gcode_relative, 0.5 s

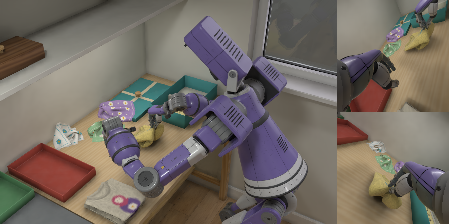R 506 -30 120, 17 0 -99, 99 -1 17, 0, tips 13 39 124, 22 49 125, 3 50 126, -13 47 122. L 528 241 153, 0 0 -100, -77 64 0, 30, tips 15 -24 124, 21 -69 125, 4 -70 125, -13 -70 121. Base. Camera -424 1304 1281, 44 -70 -55, -85 -53 0

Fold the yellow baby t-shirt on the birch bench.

T1 G91 G1 X-30.6 Y-0.1 Z-22.9 A0.0 B1.2 C0.3 S0.0
